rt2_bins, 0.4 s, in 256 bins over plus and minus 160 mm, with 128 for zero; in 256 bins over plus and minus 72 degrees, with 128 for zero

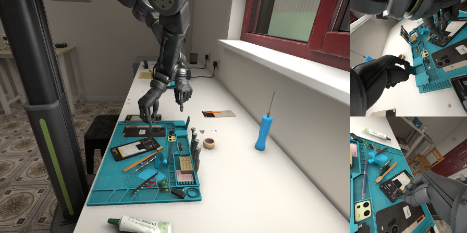R 279 -218 833, 1 -4 -100, -88 -48 1, 2, tips 13 32 104, 21 47 105, 5 47 106, -8 35 52, -18 33 47. L 421 -119 842, -6 0 -100, -13 99 1, 0, tips 28 -65 79, 24 -89 104, 5 -33 54, -8 -32 49, -18 -31 46. Base. Camera 189 -866 1180, 24 86 -45, 96 -26 2

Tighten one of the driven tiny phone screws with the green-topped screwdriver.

0 129 129 125 128 129 128 255 128 128 128 128 128 128 128 128 128 128 128 128 128 128 128 128 128 128 128 128 128 255 128 128 128 128 128 128 128 128 128 128 128 128 128 128 128 128 128 128
